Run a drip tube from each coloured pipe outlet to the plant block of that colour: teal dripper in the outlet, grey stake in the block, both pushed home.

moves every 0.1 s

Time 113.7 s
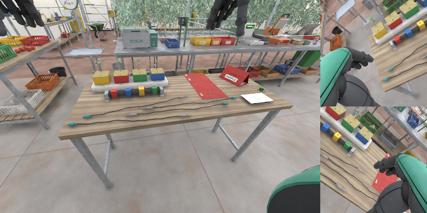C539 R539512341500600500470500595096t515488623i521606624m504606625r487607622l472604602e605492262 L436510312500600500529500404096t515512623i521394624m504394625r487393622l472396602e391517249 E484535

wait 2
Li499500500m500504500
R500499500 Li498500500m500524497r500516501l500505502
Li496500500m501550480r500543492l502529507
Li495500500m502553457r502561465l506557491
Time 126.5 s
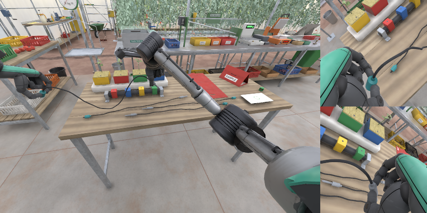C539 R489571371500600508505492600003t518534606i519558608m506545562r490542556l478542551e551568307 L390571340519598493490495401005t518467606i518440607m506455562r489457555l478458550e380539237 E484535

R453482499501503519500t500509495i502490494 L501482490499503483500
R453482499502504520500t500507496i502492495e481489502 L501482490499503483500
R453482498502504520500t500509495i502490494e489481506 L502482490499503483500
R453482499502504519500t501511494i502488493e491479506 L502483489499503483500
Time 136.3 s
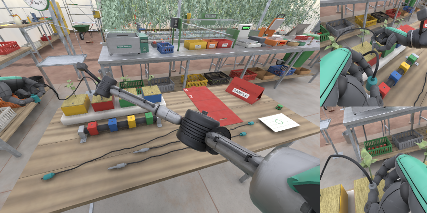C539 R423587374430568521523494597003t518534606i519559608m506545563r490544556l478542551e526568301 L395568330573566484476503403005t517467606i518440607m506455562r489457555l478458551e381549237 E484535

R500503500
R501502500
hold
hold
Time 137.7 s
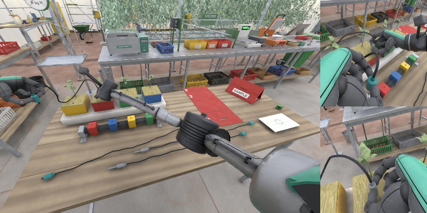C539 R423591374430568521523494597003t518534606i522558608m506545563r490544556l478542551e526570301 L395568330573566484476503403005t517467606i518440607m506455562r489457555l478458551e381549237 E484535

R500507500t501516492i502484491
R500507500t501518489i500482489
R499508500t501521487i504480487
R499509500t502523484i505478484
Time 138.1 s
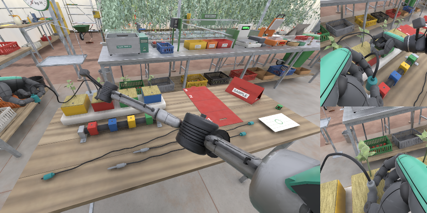C539 R423592374429568521523494597003t518534606i519558608m506545563r490544556l478542551e526570300 L395568330573566484476503403005t517467606i518440607m506455562r489457555l478458551e381549237 E484535

R499508500t502525482i505476482
R499508500
hold
R499500500
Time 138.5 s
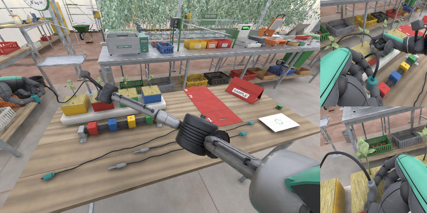C539 R423593374430568521523494597003t519534607i519558608m506545563r490544556l478542551e526571300 L395568330573566484476503403005t517467606i518440607m506455562r489457555l478458551e381549237 E484535

R499497500
R499497500
Rt501523484i505478484
Rt502525481i506476481
hold
Rt501520487i504481487
R499499500t500507496i501493496
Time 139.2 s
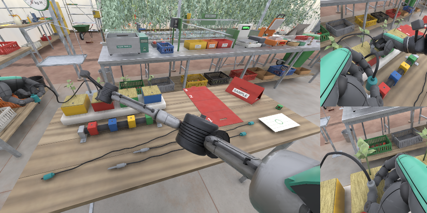C539 R423593374430568521523495597003t518534607i518558609m506545563r490544556l478542551e526571300 L395568330573566484476503403005t517467606i518440607m506455562r489457555l478458551e381549237 E484535

R499499500500500500500t500499500i500501500
R499498499499500499500t500498500e499494503
R499496499497500497500t500498500i499502500e498489505
R499492500496500496500t501497500i500502500e496486506
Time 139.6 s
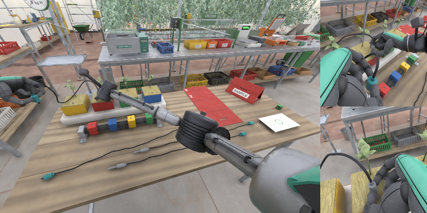C539 R423592374431570519523497597006t518532607i518560609m506545563r490544556l478542551e526568301 L395568330573566484476502403005t517467606i518440607m506455562r489457555l478458551e381549237 E484535

R499488500497500496500t500495500i499506499m500499502r500499501l500499501e496484505
R500485500497500496500m500499505r500500503l500500503e496483505
R500485500497500497500t499498500m500500506r500499504l500499504e496484504
R501491500i500501500m500500506r500499503
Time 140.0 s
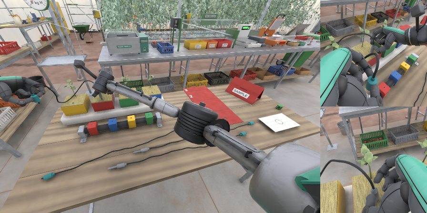C539 R423587374435574516523499597013t518527607i517566608m506545568r490543560l478541554e524562303 L395568330573566484476503403005t517467606i518440607m506455562r489457555l478458551e381549237 E484535

R500496500499500499500m500500506r500498506l501498505
Rt500501500m500499505l501498503
Rr500498503l501499503
Rt500503500i500497500r500499502l500500502
Rt500505500i501495500
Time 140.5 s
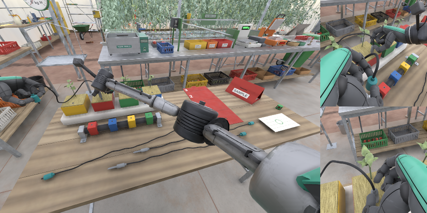C539 R423587374435575516523500597010t518529607i517565608m506543574r490540565l479539559e524561303 L395568330573566484476503403005t517467606i518440607m506455562r489457555l478458551e381549237 E484535

Ri501495500e502497502
Ri501495500
Ri500495500
R500499499t500502500
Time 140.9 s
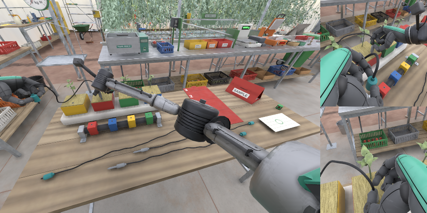C539 R423587374435575516523500597003t518533607i519558608m506543574r490540566l478539560e524560303 L395568330573566484476502403005t517467606i518440607m506455562r489457555l478458551e381549237 E484535

Rt500503500
Rt500503500
Rt500503497i501495497m500500499r500500499l500500499
Rt500500499i500500499m500500501r500501500l501500500
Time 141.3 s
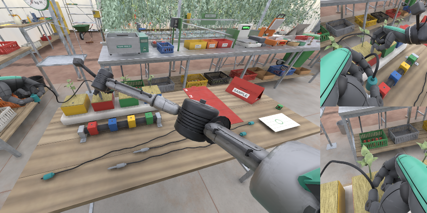C539 R423587374435575516523500597000t518536606i519555607m506543573r490540566l478539559e524560303 L395568330573566484476503403005t517467606i518440607m506455562r489457555l478458551e381549237 E484535

Rt500502498i501496498m500501500
Rt500499500i500500501m500500501r500500501
Rt500503499i500496499m500500499r500500499l500500499e501496502
Rt501508496i501493496m500500497r500500497l500500497
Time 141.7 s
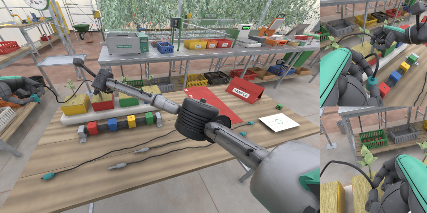C539 R423586374435575516523500597000t518536606i519555608m506543573r490540565l479539559e524560304 L395568330573566484476503403005t517467606i518440607m506455562r489457555l478458551e381549237 E484535

R500500500t500501501i500502500m500500501r499500500l499500500
R500501500m500500502r500500501l500500501
Ri500502500r500500502
hold
hold
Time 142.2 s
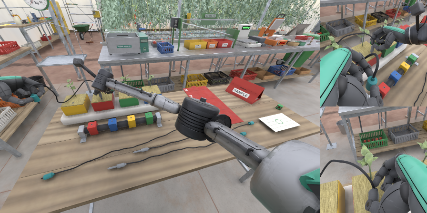C539 R423587374435575516523500597000t518537606i519557608m506544575r490540566l479539559e524559304 L395568330573566484476503403005t517467606i518440607m506455562r489457555l478458551e381549237 E484535

R500501500
R500504500i500499500
R500507500
R499510500e500500500
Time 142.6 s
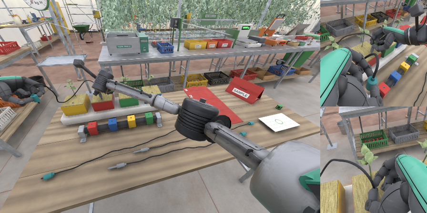C539 R422588374435574516523500597000t519537606i519557607m506544575r490540566l479539559e524560304 L395568330573566484476503403005t517467606i518440607m506455562r489457555l478458551e381549237 E484535

R499514500t499500501e499499500
R499517501t498501501e499500500
R499520501i499499502e499501499
R499522501t497502499e498503499
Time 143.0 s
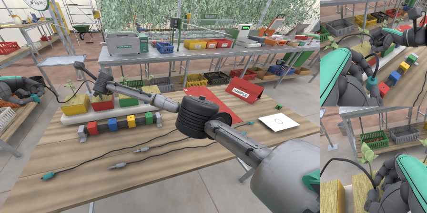C539 R422589374434574516523499597000t519535607i519557605m506544575r490540566l479539559e524558305 L395568330573566484476503403005t517467606i518440607m506455562r489457555l478458551e380549237 E484535

R499523500i499499504e498503498
R499525500t497503499e498503498
R499523500t497504499i499499504e498504498
Re500501500
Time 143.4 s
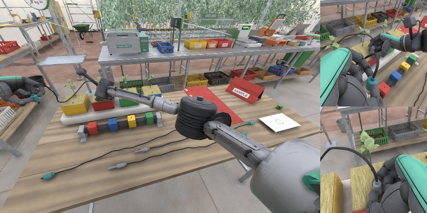C539 R422596374435575515523500597000t516536607i518558610m506544574r490540566l479539559e524558304 L395568330573566484476502403005t517467606i518440607m506455562r489457555l478458551e381549236 E484535

R502498500
R503493500i500498499
R502490500t500504498i500497498
R502488500
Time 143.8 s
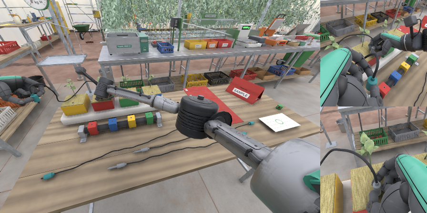C539 R422594373436575515523500597000t515536608i518559611m506544574r490540566l479539559e524558304 L395568330573566484476503403005t517467606i518440607m506455562r489457555l478458551e381549237 E484535

R503490500i501496496
Rt502505497
Ri501495496
Rt502505496i501495496
R501499499t502506496
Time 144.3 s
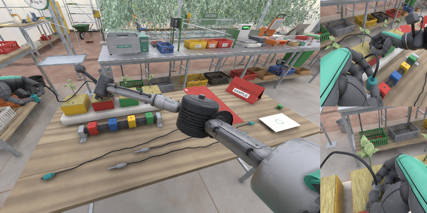C539 R422593373435575515523500597000t516536607i518559609m506544575r490540566l479539559e525557304 L395568330573566484476502403005t517467606i518440607m506455562r489457555l478458551e381549236 E484535

Rt502506496i501494496
Ri501494496
Rt502506497
Ri501493495
Rt502499498i500501496
Rt502492499i499507496
Rt501490499i499508496
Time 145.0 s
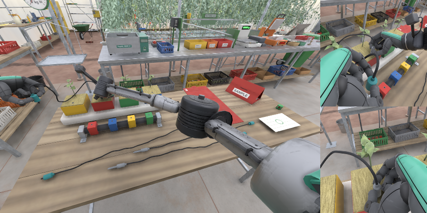C539 R422593373435575515523500597004t518534605i518561606m506544575r490540566l479539559e524557304 L395568330573566484476502403005t517467606i518440607m506455562r489457555l478458551e381549237 E484535

Rt500491501i499507499
Rt499495501i499504502
Rt499498501
R500499500t499500500i500501502
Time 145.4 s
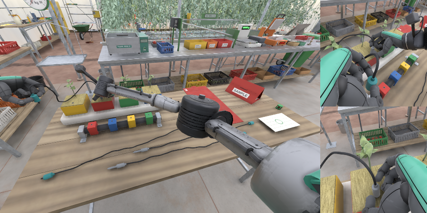C539 R422592373435575516523500597016t518525606i517569606m506544575r490540566l479539559e524557304 L395568330573566484476503403005t517467606i518440607m506455562r489457555l478458551e381549237 E484535

R501497501i500500501
hold
R501498500
R500493500
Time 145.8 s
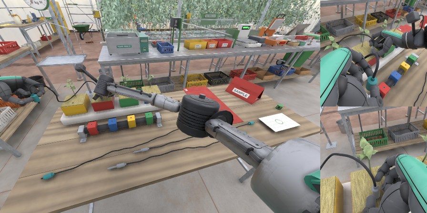C539 R423592374435575515523500597016t517525606i517569607m506544575r490540566l479539559e525557305 L395568330573566484476503403005t517467606i518440607m506455562r489457555l478458551e381549237 E484535

R500483500
R501480500
R503489499
R503497500
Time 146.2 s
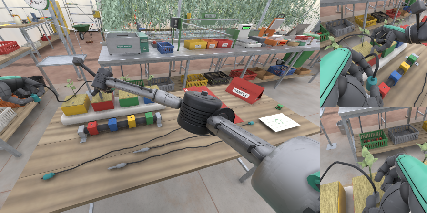C539 R423586374435575516523500597016t517525606i517569607m506544575r490540566l479539559e525555306 L395568330573566484476503403005t517467606i518440607m506455562r489457555l478458551e381549237 E484535

hold
hold
hold
R500499499
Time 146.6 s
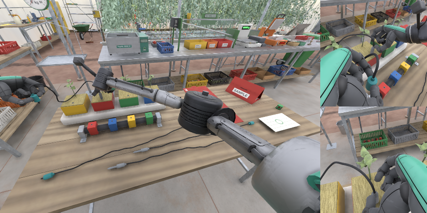C539 R423586374435575516523500597016t517525606i517569607m506544575r490540566l479539559e526555306 L395568330573566484476503403005t517467606i518440607m506455562r489457555l478458551e381549237 E484535

hold
R500500498t500505500i500495500
R501501496t500511500i501489500
R501502496t500508500i500497500
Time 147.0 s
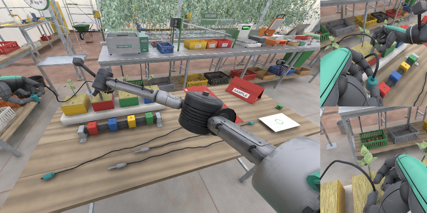C539 R423586373435575516523500597005t517533606i518562608m506544575r490540566l479539559e526555306 L395568330573566484476503403005t517467606i518440607m506455562r489457555l478458551e381549237 E484535

Rt501509496i502492496m500500498r500500498l500500499
Rt500497500i500496500m499500500r500499500l500500501
Rt500497501r500500501
R500500500t500499502i500499502m500500501r500500501l500500501
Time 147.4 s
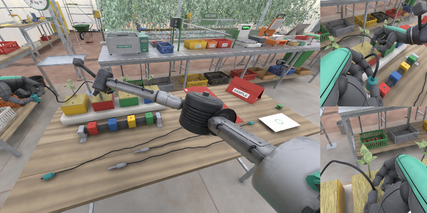C539 R423586373435575516523500597003t518533606i518558608m506543574r490540566l479539560e526556306 L395568330573566484476503403005t517467606i518440607m506455562r489457555l478458551e381549237 E484535

R500501499t500503501
R499504499t500502499i500497499l500500499
R499507500t501512493i502488493m500500498r500500498l501500498
R499508500t500501500i500500501m500501500r500501500l501500500
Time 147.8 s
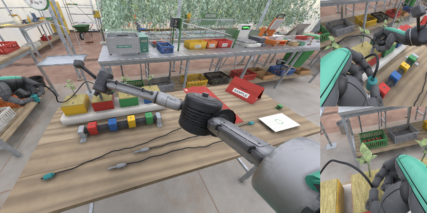C539 R423588373435575516523500597000t518539604i519554605m506543573r490540565l479539559e526556305 L395568330573566484476503403005t517467606i518440607m506455562r489457555l478458551e381549237 E484535

R499509499t501503499i501496499m500500499r500500499l500500499
R499511498t501507496i502492496m500500497r500500497l500500497
R499513499i501492496
R498516499t499506497i500492497m500500497r500500497
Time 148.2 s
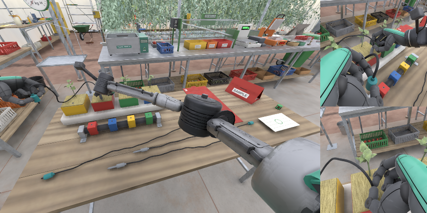C539 R423589373435574516523499597000t519540603i520555605m506544570r490540563l479539556e526557306 L395568330573566484476503403005t517467606i518440607m506455562r489457555l478458551e380549237 E484535

R498519500t499506498m500500497r500500497l501501498
R498519499m500500497l501501498
R497519499t500503500i501495500m500500497r500500497l500501498
R497520499t499500501i500498501r500501498
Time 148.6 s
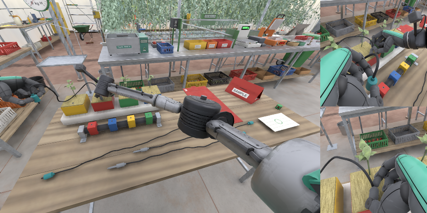C539 R423591374435574517523499597000t519540603i520555605m506544567r490540559l479540554e525558306 L395568331573566484476503403005t517467606i518440607m506455562r489457555l478458551e380549238 E484535

Rt499500502m500501500r500501500
R497517499m500500502r500501502l500500501
R497513499m500500503l500499502
R497507499r500500502e500498500
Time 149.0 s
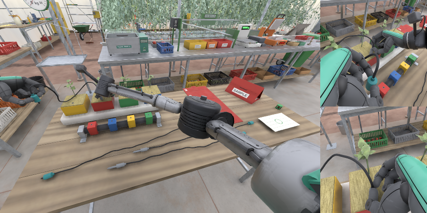C539 R423591374435574516523499597000t518538605i520554603m506544569r490541561l478540555e525558305 L395568330573566484476503403005t517467606i518440607m506455562r489457555l478458551e380549237 E484535

R498503498m500500502l500499502
R498501498
hold
Rt501503499i500499502
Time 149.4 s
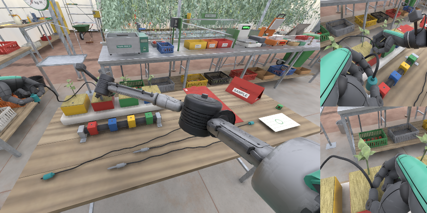C539 R424591373435575516523500597000t518538606i520553604m506544570r490541562l478539557e526557305 L395568330573566484476503403005t517467606i518440607m506455562r489457555l478458551e381549237 E484535

Rt501503498i500498501m500500499l501501499
Rt500504498i500497501m500500498r499500499l501501498
R497503498t500502498i500499501m500500499l500501499 L501503501
R497502498t500496501i499506502m500500502r500500501l500500501 L505508503
R497500498t500489501i498513503m500499504r500500503l500500503 L510514506
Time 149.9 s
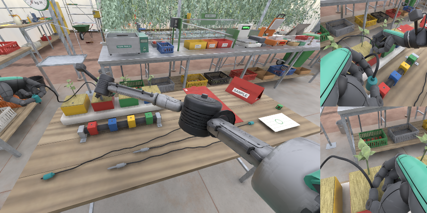C539 R423591373435575516523500597000t518538605i519554604m506544569r490541561l478540556e526557305 L396569331573566484476503403005t517467606i518440607m506455562r489457555l478458551e381549237 E484535

R498499498t499487501i497515503m500499504r500501503l500500502 L513519508
R502495499t499490501i497514503m500500502r500500502l500500502 L514522509
R508488498i499505501m500501502r500500502 L515522510
R513481497t500498500i500501500 L516522510
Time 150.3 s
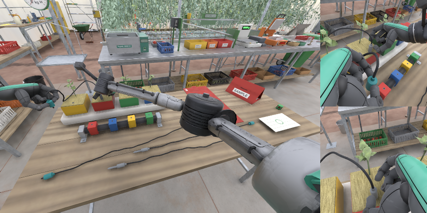C539 R425589372435575516523500597017t517525607i517571608m506543573r490541565l478540558e528557306 L402578334573566484476503403005t517467606i518440607m506455562r489457555l478458551e383553239 E484535

R517475496r500499501l501499501 L516522509
R520471492500499499500r500499501 L516522509
R524470486499498497500e528489509 L515521509
R527472477499497495500e531487509 L515522509
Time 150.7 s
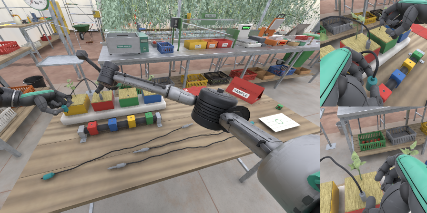C539 R433577369436576515522500598018t517524606i517570608m506544574r490540566l479539559e537554310 L408587338573566484476503403005t517467606i518440607m506455562r489457555l478458551e385557241 E484535

R530474469498496493500 L515522508t501493497i502509496
R532477464498495491500 L513523506
R532477464498494491500 L508523504
R529480467498495491500 L504522502500499500500
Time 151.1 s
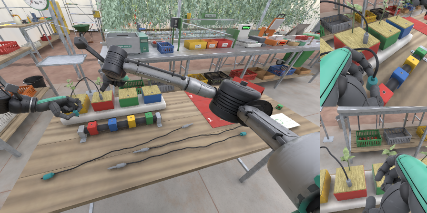C539 R446567355444582510516499599018t517524606i517570608m506544574r490540566l479539559e550550312 L413597341573566484476503403005t518467606i519440608m506455562r489457555l478458551e388561244 E484535

R523484472498495492500e518488502 L501518501e502504502
R515489480 L499512500
R508495491499498497500
hold
